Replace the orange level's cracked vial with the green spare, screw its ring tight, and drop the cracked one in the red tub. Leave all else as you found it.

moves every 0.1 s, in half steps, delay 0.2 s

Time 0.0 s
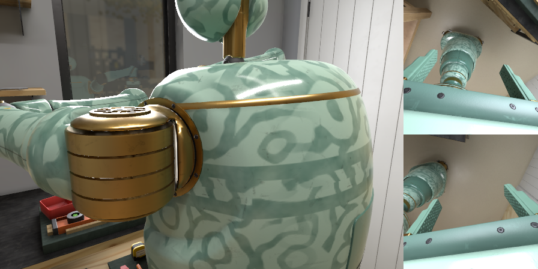C512 R569537504500600500556500583110e504499479 L458571417500600499557501582110e414517360

hold
R501500498 B501497497
B505490491
B510480482
L503500505 B514469473
R503504509 B518460465
B521454460
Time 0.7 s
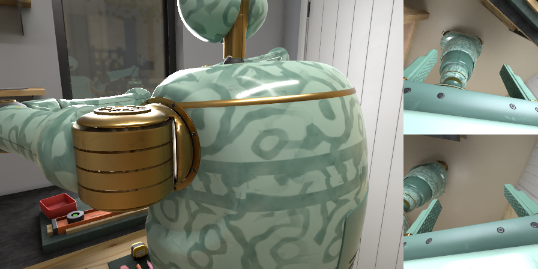C512 R575537508501600501560499580110e508499484 L461571426500600499560500580110e415517368

B522450456
B523447453
B523447453
B523448454
B522451457
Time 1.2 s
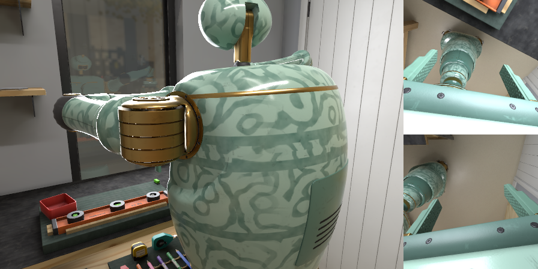C512 R605537527500600500572500570110e533499512 L480571464500600499572501569110e424517412

B520456461
B516464469
B512473476
B508483485
hold
